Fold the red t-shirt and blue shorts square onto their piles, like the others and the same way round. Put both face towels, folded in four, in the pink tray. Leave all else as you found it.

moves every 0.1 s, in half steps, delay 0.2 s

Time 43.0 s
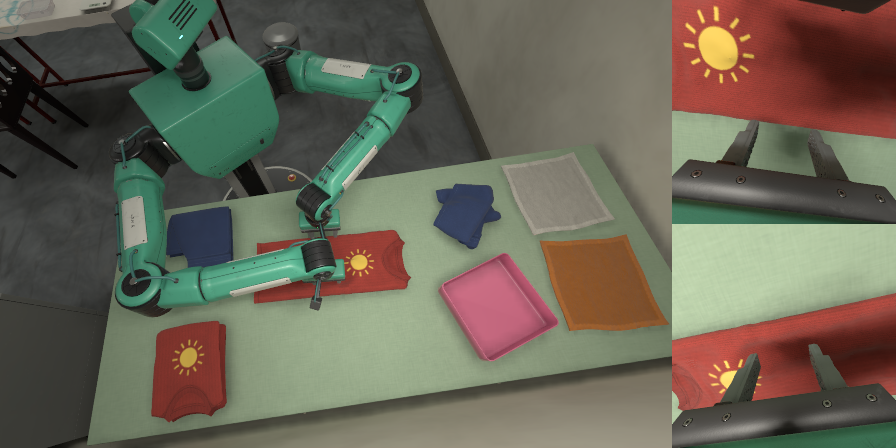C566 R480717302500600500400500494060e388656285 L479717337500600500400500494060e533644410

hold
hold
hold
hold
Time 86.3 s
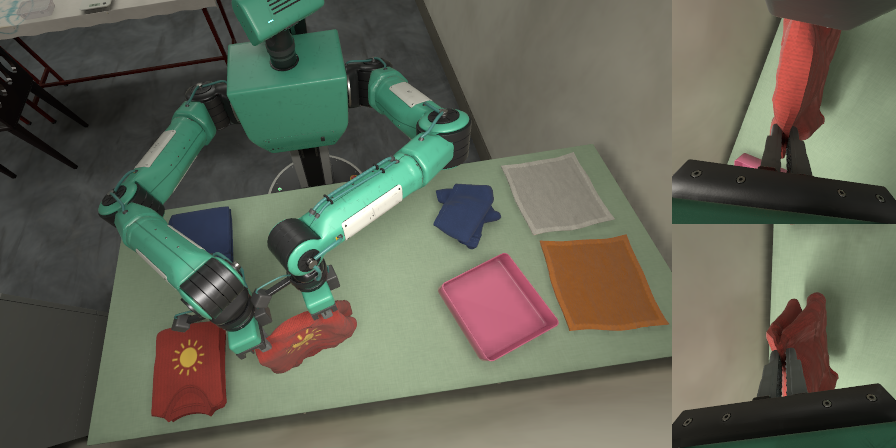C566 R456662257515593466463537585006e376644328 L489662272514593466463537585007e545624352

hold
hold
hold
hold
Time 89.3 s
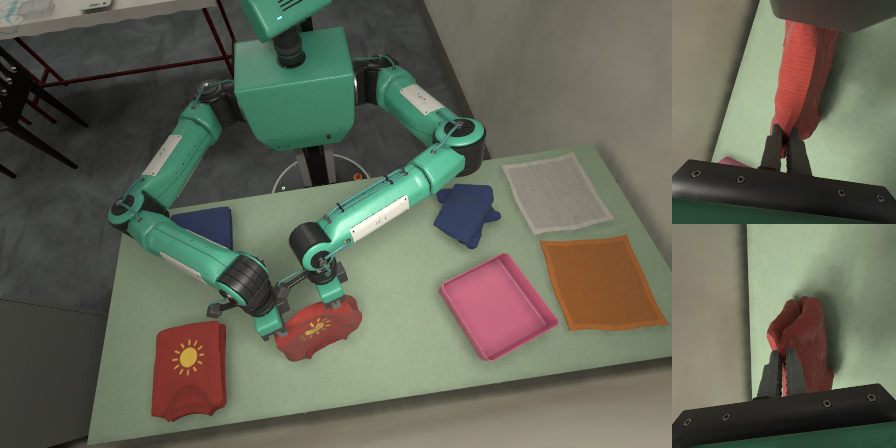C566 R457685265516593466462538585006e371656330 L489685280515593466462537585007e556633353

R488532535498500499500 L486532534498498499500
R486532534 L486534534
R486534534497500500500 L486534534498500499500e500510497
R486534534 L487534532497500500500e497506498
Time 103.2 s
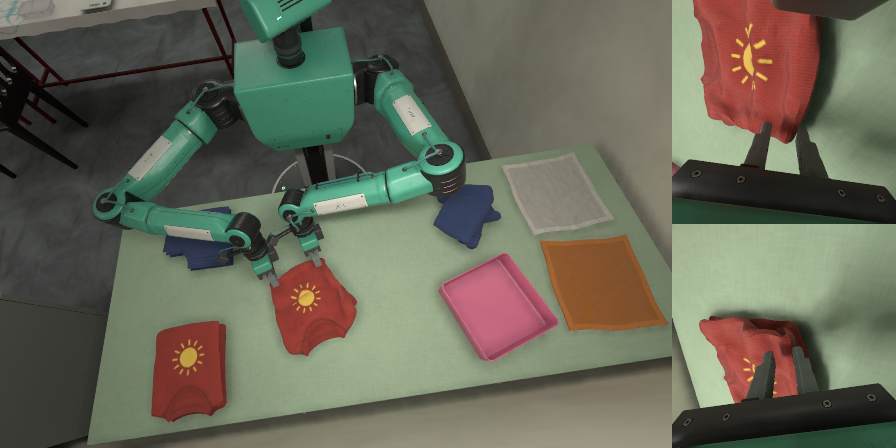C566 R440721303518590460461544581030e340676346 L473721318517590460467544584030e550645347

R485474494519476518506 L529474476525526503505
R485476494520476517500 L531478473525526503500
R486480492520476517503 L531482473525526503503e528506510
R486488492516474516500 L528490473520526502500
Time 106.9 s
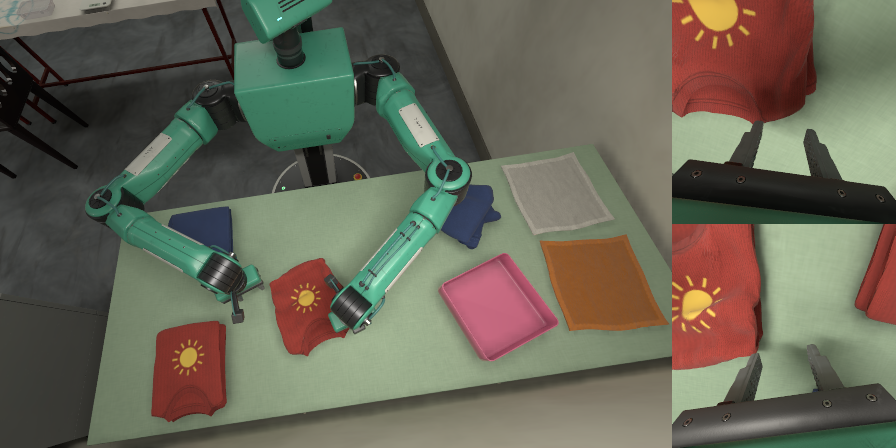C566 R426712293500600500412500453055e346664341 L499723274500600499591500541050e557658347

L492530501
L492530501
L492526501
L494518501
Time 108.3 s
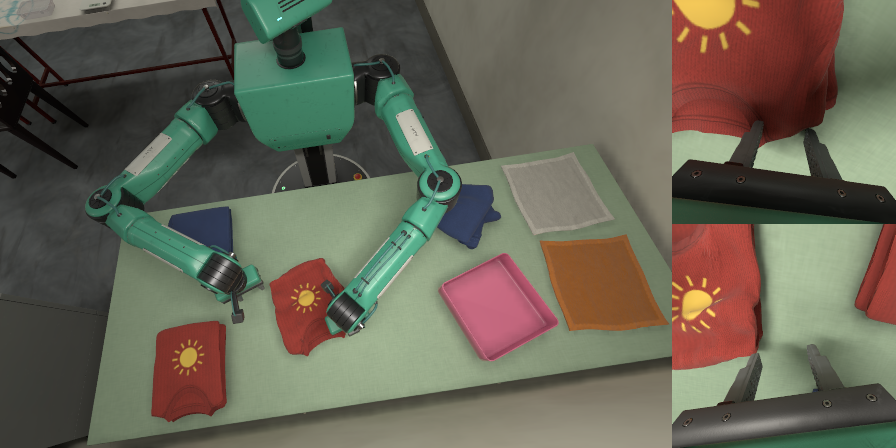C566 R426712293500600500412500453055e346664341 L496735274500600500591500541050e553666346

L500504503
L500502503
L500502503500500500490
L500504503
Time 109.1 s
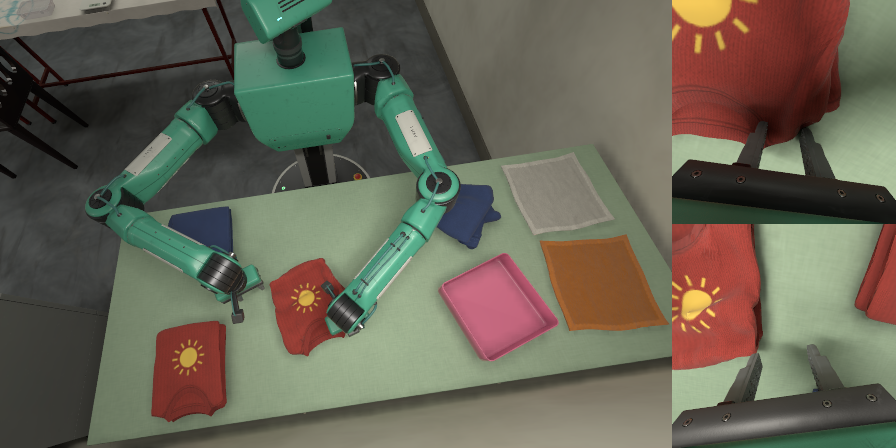C566 R426712293500600500412500453055e346664341 L496737274500600500591500541040e553667346

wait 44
L502504501500500500490
hold
hold
L502506504500500500497
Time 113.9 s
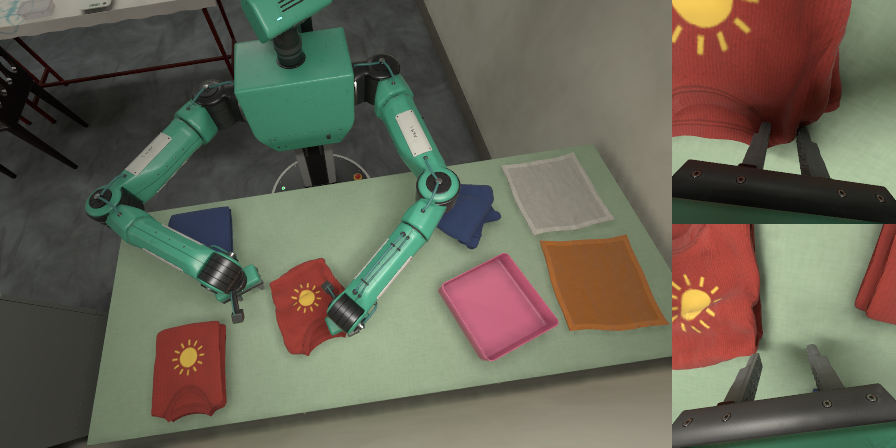C566 R426712293500600500412500453055e347664341 L496737273499600500591501541030e553667346

L502504504
hold
L502504504501500498490
L502504504501500498490
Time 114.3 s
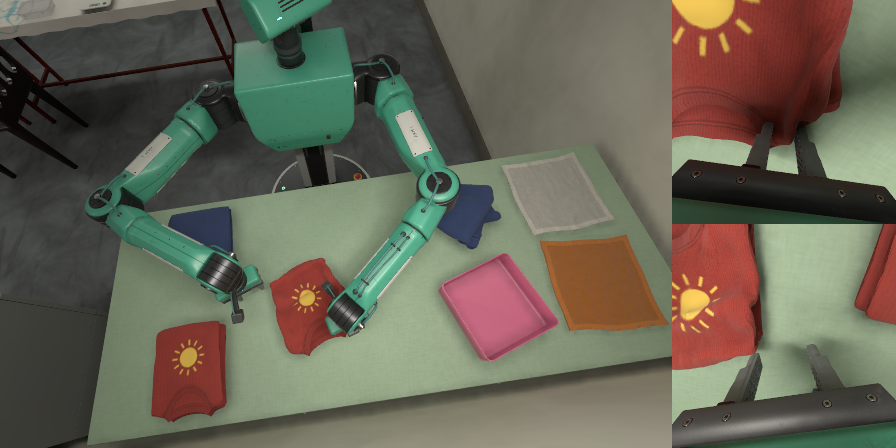C566 R426712293500600500412500453055e347664341 L496737273499600499591501541027e553667346

hold
hold
L503504502501500498491
hold
hold
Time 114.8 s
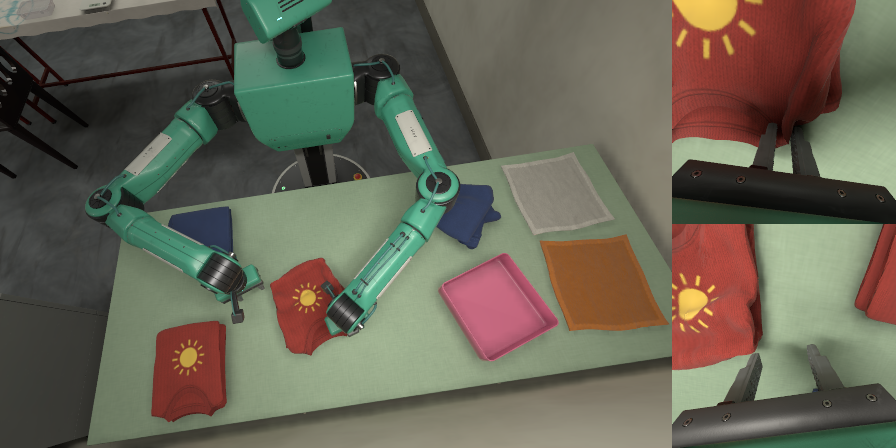C566 R426712293500600500412500453055e347664341 L496737273500600500591501541018e553667346

hold
L505506503500500500495
hold
L505504503
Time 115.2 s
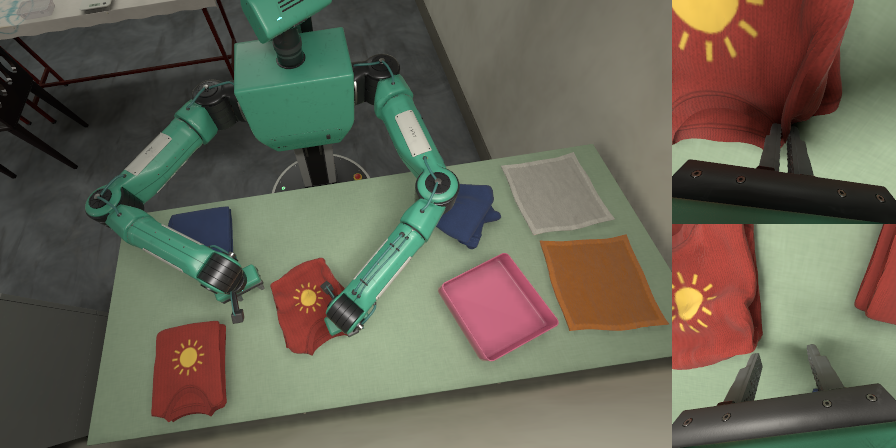C566 R426712293500600500412500453055e347664341 L496737273500600500591500541009e552667346

hold
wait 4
R501498498500496500500 L504492505501496498500
R501496496500490500500 L506476509501494498500
R503496492500486500500 L506454512500490500500
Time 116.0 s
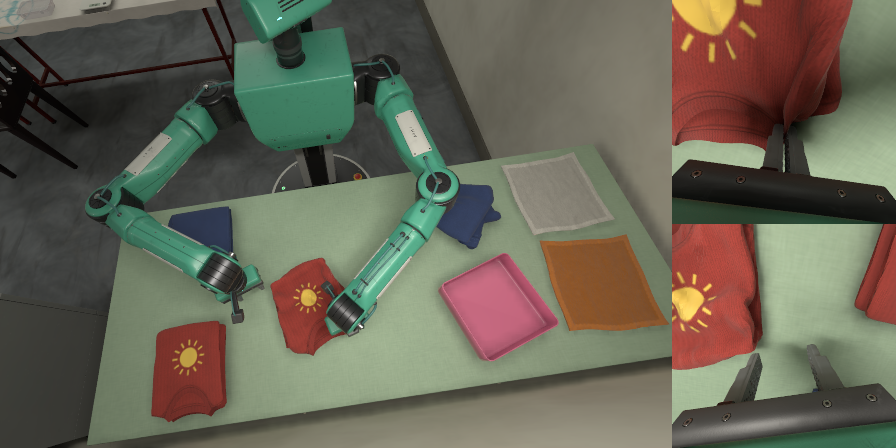C566 R426712293500600500412500453055e347664341 L496737274500600500591500541004e553667346

R504494491500482500500 L506440516500488500500
R507494490500480500500 L505434521500486500500
R507494490500480500500 L506438523502486501500e512464504
R509494491500480500500 L506442526503486500500
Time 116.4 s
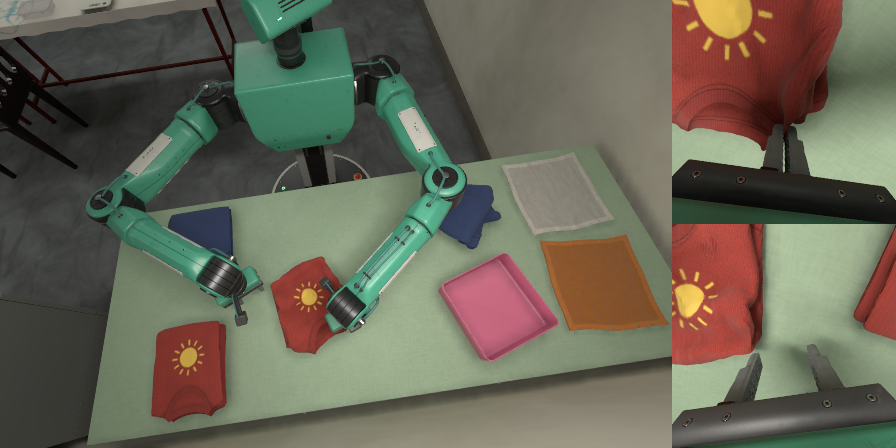C566 R427711291500600500418500443055e347664340 L497727276500600500588500548004e555663347

R509496491500480500500 L506446526501488498500
R510496492500478500500 L505452531500488500500
R512496494500478500500 L504452532500486500500
R516494494500476500500 L505452538500486500500
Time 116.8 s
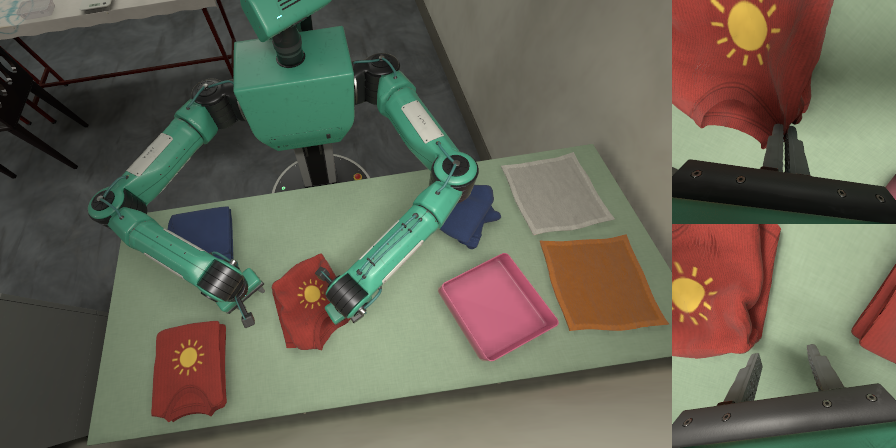C566 R428711288500600500427500432055e350663339 L498716281500600500583499556004e559656349

R519496497500476500500 L503452544500488500500
R523496494498476499500 L506452551500486500500e526470518
R526496494498476499500 L507454553503486500500
R531494495500474500500 L507456556503486500500
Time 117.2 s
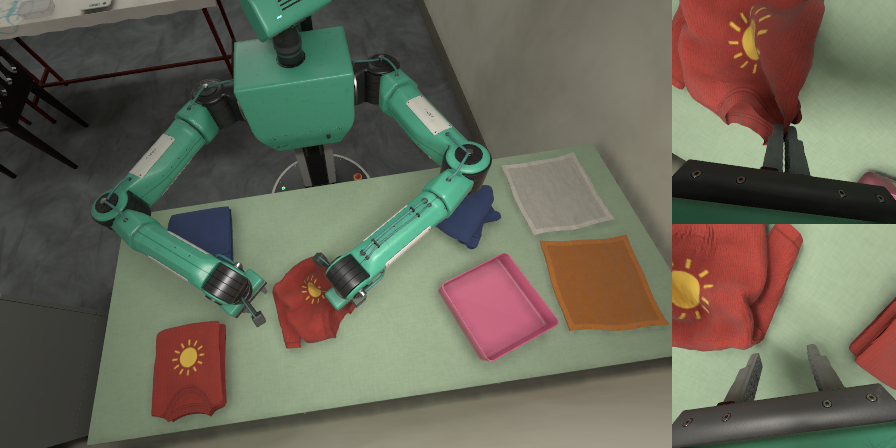C566 R432710287500600501440500420055e353663337 L498706289500600500577500564004e565651352

R532494496500476500500 L504460557500488500500
R534496497500476500500 L505462559500486500500
R534496497500476500500 L505464559500486500500
R538496498500474500500 L505470562500486500500e525480520
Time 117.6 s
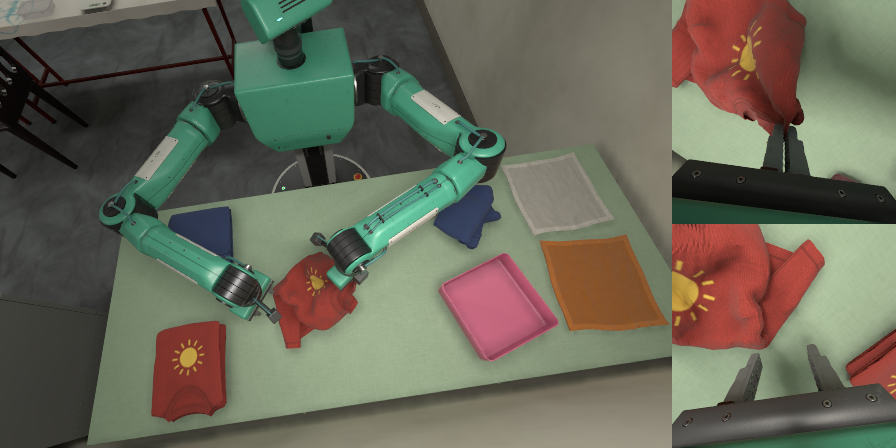C566 R438710285500600500455500411055e358664334 L499698300500600500570500571004e572645356

R538498498498476499500 L504478561502486501500e523482519
R540498499498476499500 L502484560502486501500
R540500499500476500500 L503490558501486498500
R543500501500474500500 L503494558501484498500
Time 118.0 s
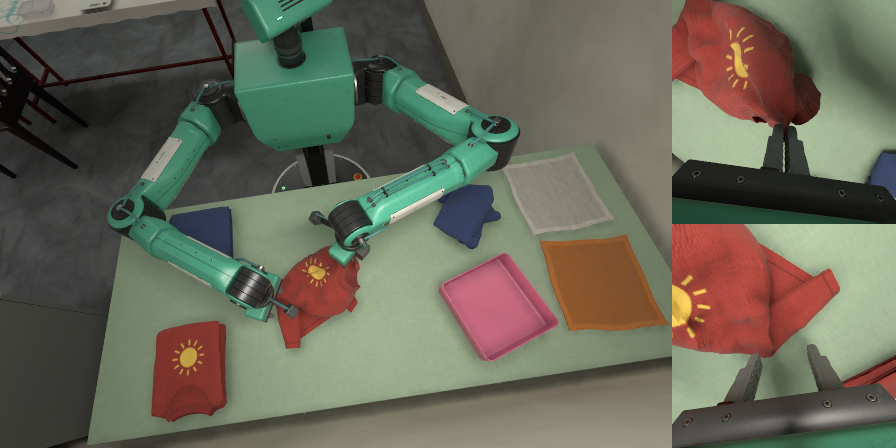C566 R446709284500600500472500404055e365663332 L500692313500600500563500578004e578641361

R544498504500474500500 L503496556500480500500
R547500503500474500500 L501498554500478500500
R549502503500474500500 L501498554500478500500e516490516
R553504505498474499500 L501500557502478501500e515488518
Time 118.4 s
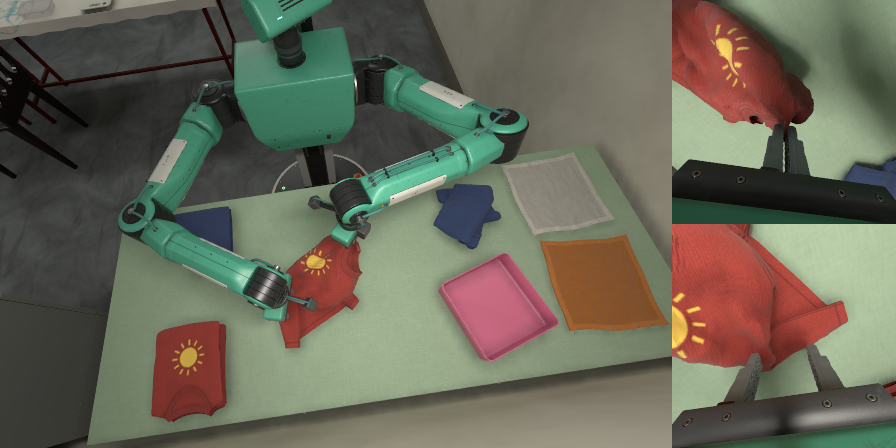C566 R455710284500600501491501400055e372663329 L500691324500600500552500585004e582639365

R556504507498476499500 L501502557502478501500
R559506507500476500500 L501504557500480500500
R563506508500474500500 L501504557500480500500
R565508509500474500500 L501506557501478498500
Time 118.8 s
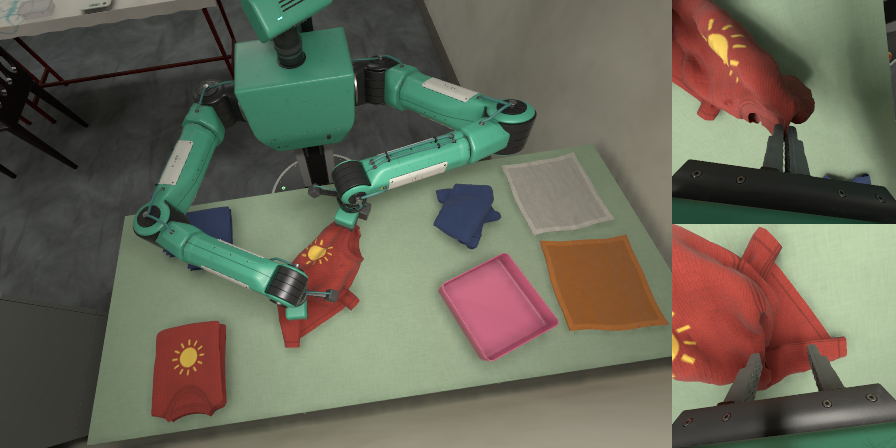C566 R466711285500600500509500400055e382663327 L501692336500600500538500593004e586637369

R566508510500474500500 L500508559501478498500
R568508511498474499500 L498510559500478500500
R568508511498474499500 L499512558502478501500e511496512
R556506510500480500500 L499512546502482501490
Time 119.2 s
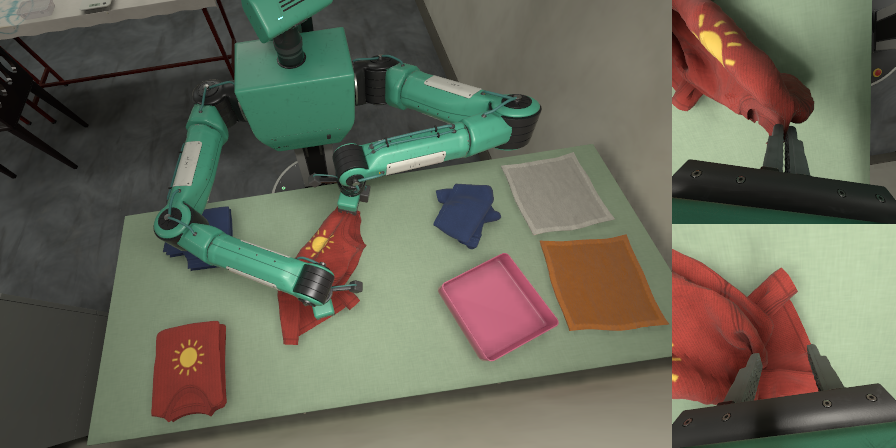C566 R480713286500600501528501404055e394664326 L501694348501600500523500597004e589636371

R543504508500486500500 L499508533500488500500
R523502506498492499500 L496504519500494500500
hold
hold
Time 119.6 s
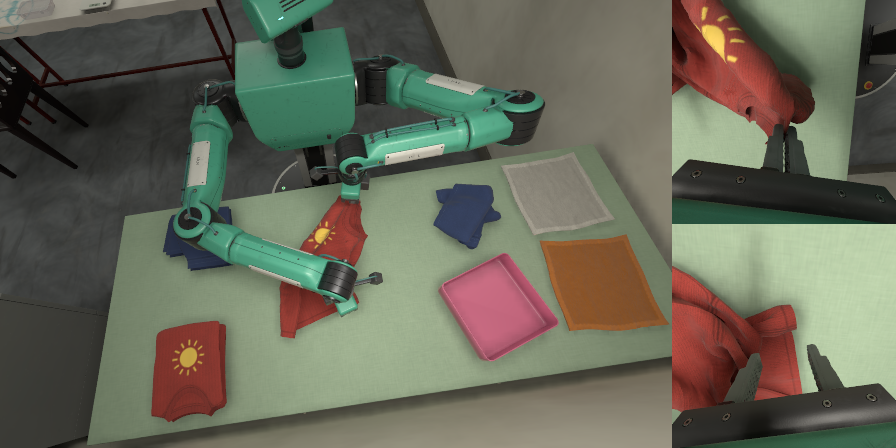C566 R492714288499600500541501409055e406664326 L501696356500600500512500599003e591635374

hold
hold
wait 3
R494498501 L496498502
hold
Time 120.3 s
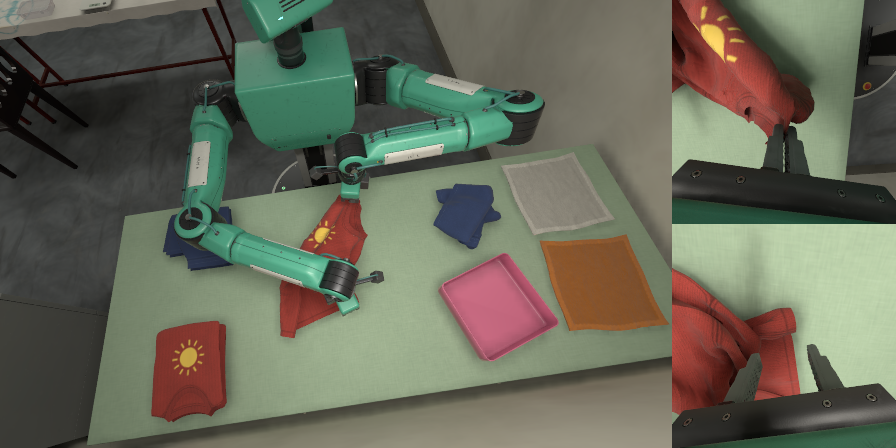C566 R492715288500600500541500409055e406665326 L501696356500600501511499599003e591636374

L496498502
hold
hold
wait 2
R499506504
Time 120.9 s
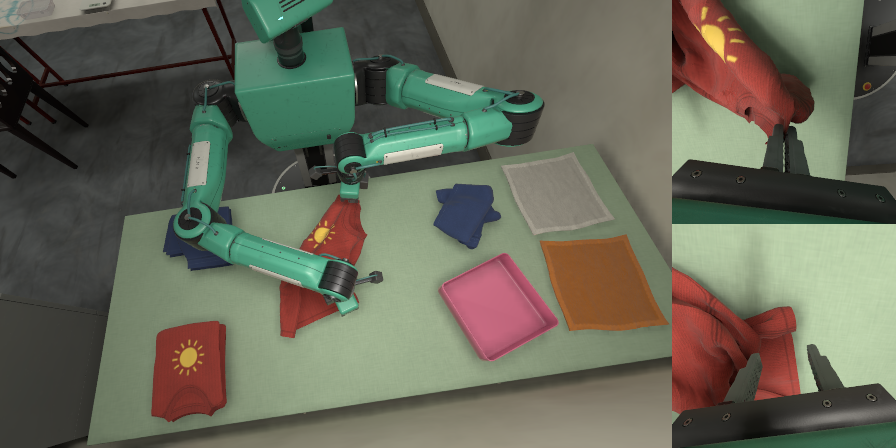C566 R491715288500600500541500409055e406665326 L500696357500600501511499599003e590635373

R501516508500500500496
R504530512
R505538513500500500496
R505542513
R505542513500500500497
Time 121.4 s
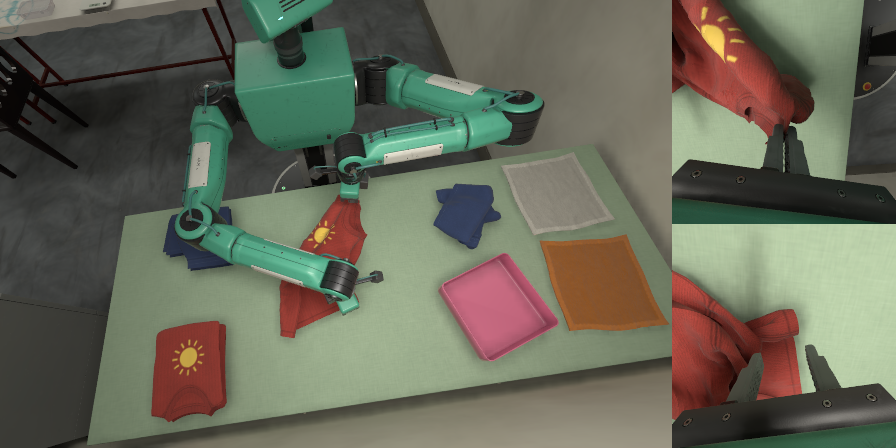C566 R492718289500600500541500409051e406666326 L500696357500600501511499599003e590635373

R505542513
R505540513
R504534512
R501522508
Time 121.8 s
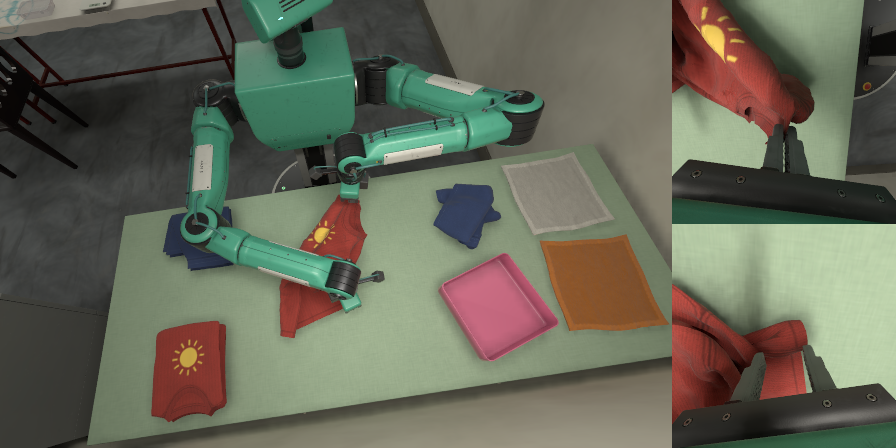C566 R493727292500600500541500409046e407671326 L500696357500600501511499599003e590635373

R501512506500500500497
R499504504500500500496
hold
hold
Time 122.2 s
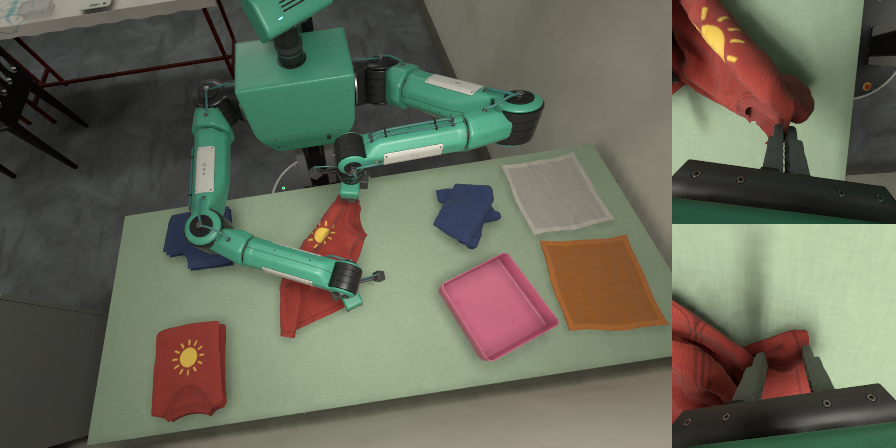C566 R494733293499600500541500409043e407674326 L500696357500600501511499599003e590635373

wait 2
R499498502501500498503
R499500502
R499502502
R499504502
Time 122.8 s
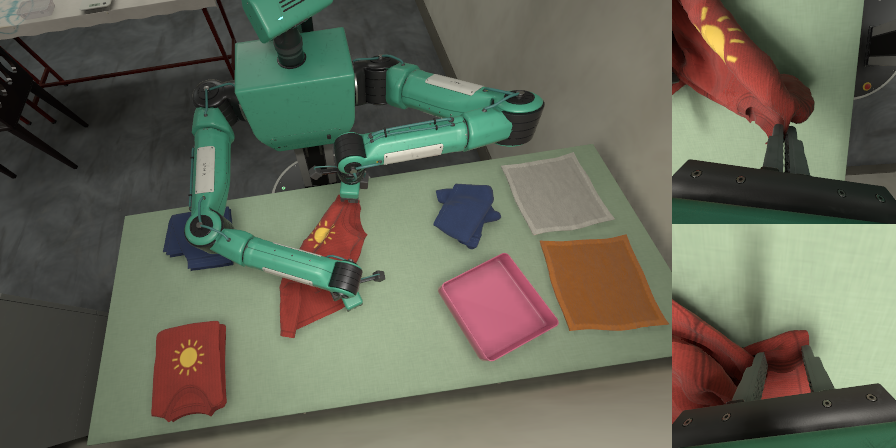C566 R494733294500600501541501409045e407674326 L500696357500600501511499599003e590635373

R499504502
R497504500
R497502500
R499502502497500500490
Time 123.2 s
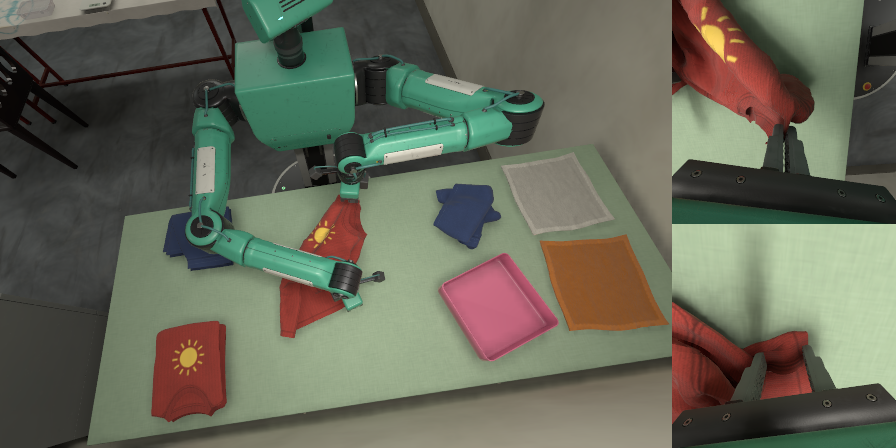C566 R495734294500600501541501409045e407675326 L500696357500600501511499599003e590635373

hold
R499500502500500500497
R497502500
R497502500500500500490
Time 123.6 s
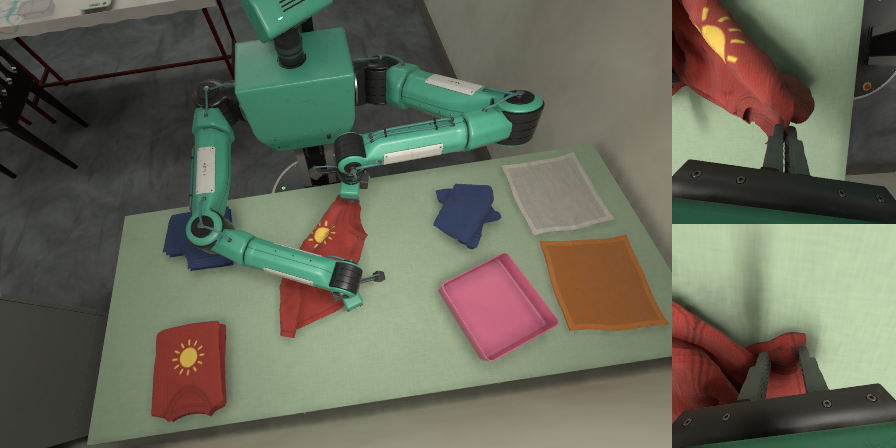C566 R495735294500600500541500409032e407675326 L500696357500600501511499599003e590635373

hold
R498502503
hold
hold
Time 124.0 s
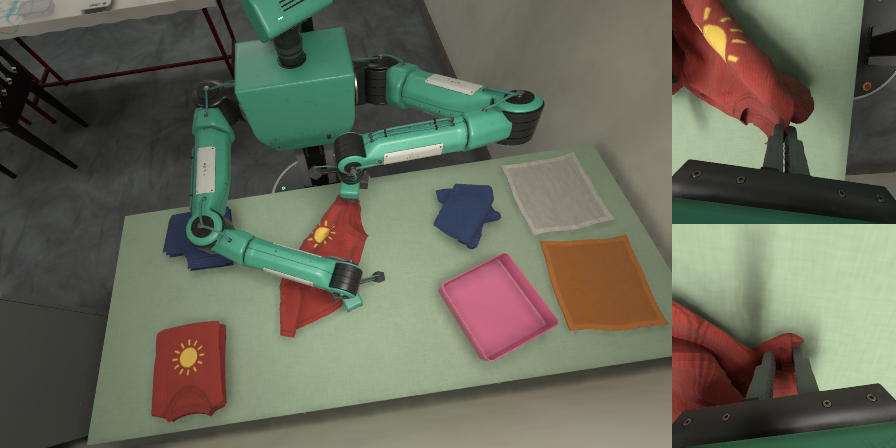C566 R494735294500600500541500409022e407675326 L500696357500600501511499599003e590635373

R497502500
R497504500500500500489
hold
hold
R499502502
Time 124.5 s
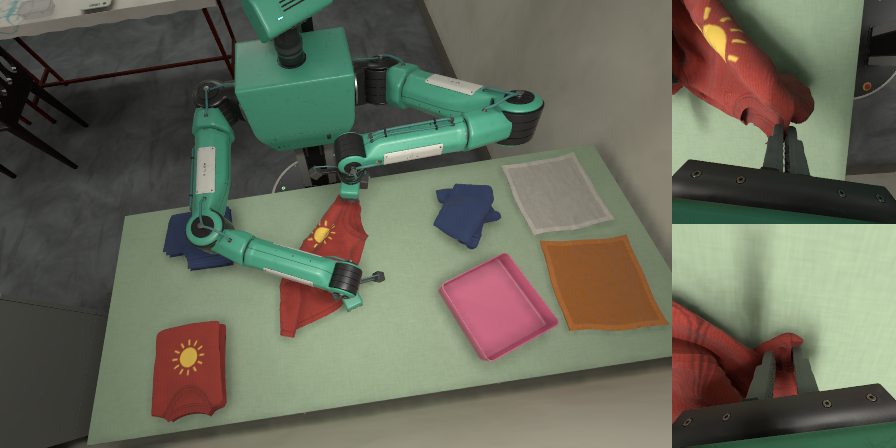C566 R494735294500600500541500409013e407675326 L500696357500600501511499599003e590635373

R499502502500500500494
R497504500500500500494
hold
hold
